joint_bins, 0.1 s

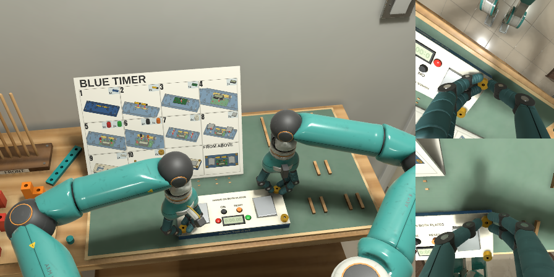R joints 110 83 -67 118 101 -93 161, 456 -245 51, -1 -2 -100, -17 -99 2, 9, tips 0 -13 145, 12 13 146, -12 13 146. L joints 116 46 -65 114 -83 96 -156, 415 20 51, 1 -3 -100, -35 94 -3, 8, tips 0 13 145, 12 -11 147, -12 -13 146. Torso joints 354. Base. Camera -124 135 985, 63 -21 -74, -31 -95 1

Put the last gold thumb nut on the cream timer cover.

128 128 128 128 128 128 128 0 128 128 128 128 128 128 128 128 128 128 128 128 128 128 128 128 0 128 128 128 128 128 128 128 128 128 128 128 128 128
